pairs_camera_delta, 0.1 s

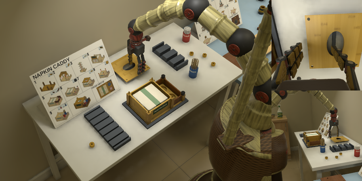R -1 -136 1960, -1 66 76, -63 -59 50, 78. Base. Camera 1447, 0 -66 -75

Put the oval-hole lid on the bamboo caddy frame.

position x=-1 y=+1 z=+2 | base forward=+0 left=+0 turn_left=+0.0
